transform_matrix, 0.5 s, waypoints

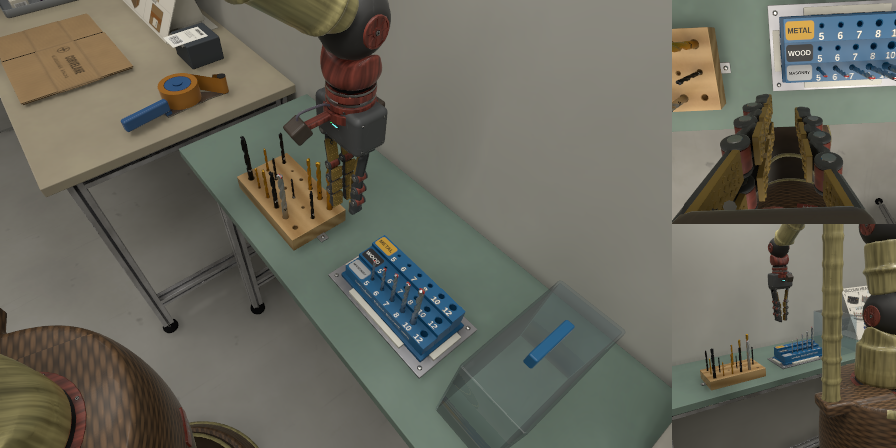R 559 139 1085, 0 -1 -100, 23 -97 1, 20. Camera 360 -275 1576, 25 59 -77, 92 -40 -1
matrix: 0.973 0.232 0.000 0.559 0.232 -0.973 -0.008 0.139 -0.002 0.008 -1.000 1.085; gripper: 0.020

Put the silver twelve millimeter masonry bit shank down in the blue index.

matrix: 0.973 0.232 -0.003 0.499 0.232 -0.973 0.001 0.301 -0.003 -0.002 -1.000 1.052
